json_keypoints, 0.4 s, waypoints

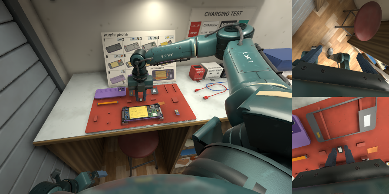R 467 -294 887, 0 0 -100, -49 -87 0, 25. L 325 54 689, 10 -38 -92, 4 -92 38, 110. Base. Head -37 42. Camera 97 -50 1290, 60 -45 -67, -60 -80 0
{"right": {"points": [466.9, -294.0, 1007.2, 477.6, -274.3, 887.2, 455.7, -313.6, 887.3]}, "left": {"points": [312.8, 98.8, 799.1, 327.4, -6.4, 713.5, 322.5, 113.7, 663.8]}, "base": [0.0, 0.0, 0.000], "head": [-0.639, 0.728]}

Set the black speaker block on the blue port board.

{"right": {"points": [467.6, -294.8, 1007.5, 476.2, -277.0, 887.5, 457.2, -311.1, 887.5]}, "left": {"points": [313.2, 97.7, 799.7, 328.1, -6.8, 713.2, 323.1, 113.7, 664.5]}, "base": [0.0, -0.1, 0.000], "head": [-0.626, 0.729]}
